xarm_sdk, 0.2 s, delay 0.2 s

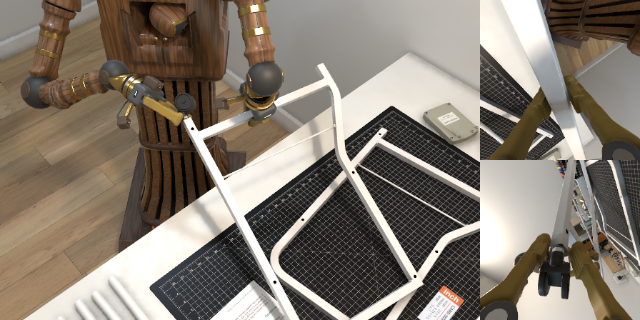R 440 87 1006, 57 82 -7, -61 37 -70, 26. L 393 249 976, -40 -11 -91, -76 -52 39, 10. Camera 1299 252 1878, -65 -2 -76, -5 100 1
right.set_servo_cartesian([439.9, 87.3, 1005.7, -96.0, 45.2, -39.3])
right.set_gripper_position(224)
left.set_servo_cartesian([393.4, 249.3, 975.5, 156.7, 7.1, -58.5])
left.set_gripper_position(87)

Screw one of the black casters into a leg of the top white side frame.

right.set_servo_cartesian([441.2, 87.0, 1008.7, -101.6, 31.3, -36.3])
left.set_servo_cartesian([393.2, 249.2, 977.0, 156.8, 7.1, -58.4])
left.set_gripper_position(0)
